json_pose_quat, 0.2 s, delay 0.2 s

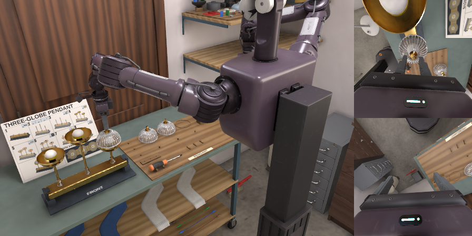R 424 -368 364, -7 -3 -100, 48 88 -6, 110. L 580 375 287, 0 0 -100, 94 -35 0, 32. Base. Camera -520 752 933, 72 -50 -49, -59 -81 -4
{"right": {"position": [0.424, -0.368, 0.364], "rotation": [0.028, -0.247, -0.968, 0.024], "gripper": 0.110}, "left": {"position": [0.580, 0.375, 0.287], "rotation": [0.001, 0.821, 0.572, -0.001], "gripper": 0.032}, "base": [0.000, 0.000, 0.000]}

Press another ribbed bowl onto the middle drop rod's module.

{"right": {"position": [0.424, -0.369, 0.364]}, "left": {"position": [0.587, 0.315, 0.287], "rotation": [-0.002, 0.859, 0.511, 0.001], "gripper": 0.038}}
